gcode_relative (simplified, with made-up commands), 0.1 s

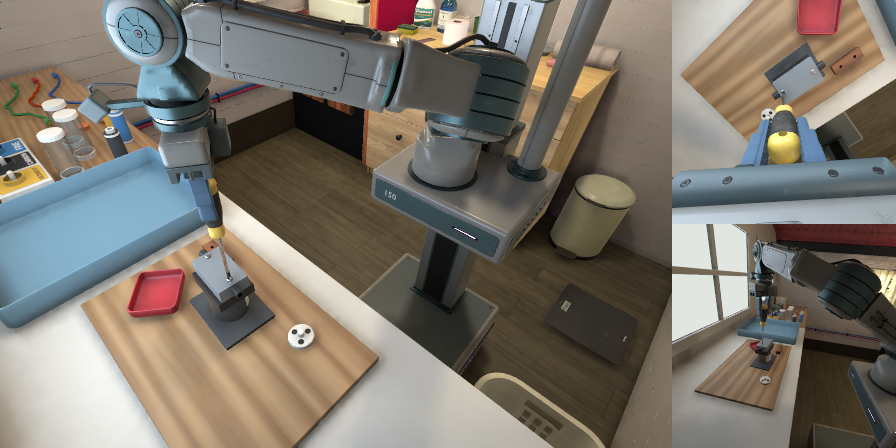R 618 -70 294, 0 0 -100, -56 -83 -1, 29. Camera 793 328 616, -54 -50 -67, -68 74 0

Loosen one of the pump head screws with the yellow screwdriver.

G91 G1 X0.1 Y0.0 Z-1.6 A0.0 B0.0 C3.5 S19.9
